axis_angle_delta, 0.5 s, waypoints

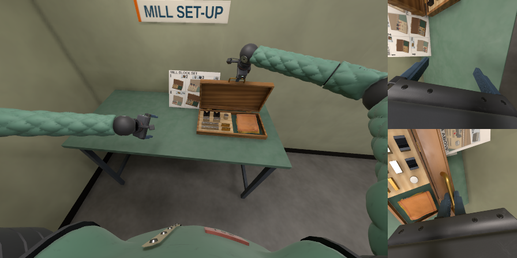R 977 -238 1178, 49 -3 -87, 87 -5 49, 10. L 646 270 1039, 66 -25 -71, -66 25 -71, 108. Base. Head 3 47. Camera 144 6 1582, 67 4 -74, 5 -100 0

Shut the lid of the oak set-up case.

right position: -5.8 0.4 -1.0; rotation: 0.82 0.43 -0.39 0.4; gripper: 0.7
left position: 0.0 0.0 -0.1; rotation: -0.45 0.67 -0.59 0.5
base: 0.0 0.0 0.0
head: 0.2 -0.2
